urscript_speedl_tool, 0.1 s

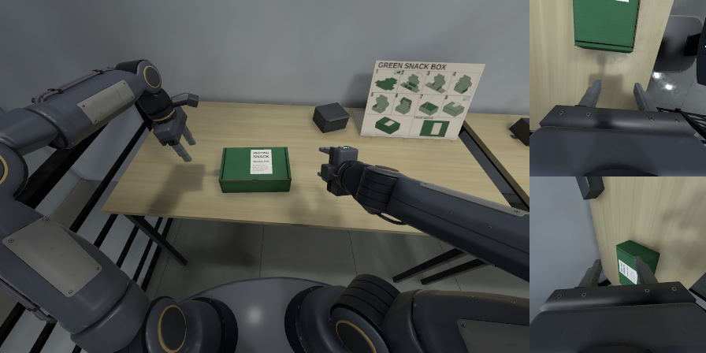R 165 435 391, -19 57 80, 2 82 -58, 60. L -229 443 450, 21 98 1, 3 0 -100, 60. Base. Head -5 52. Camera 631, 0 79 62, 100 0 0

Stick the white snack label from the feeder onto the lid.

halt
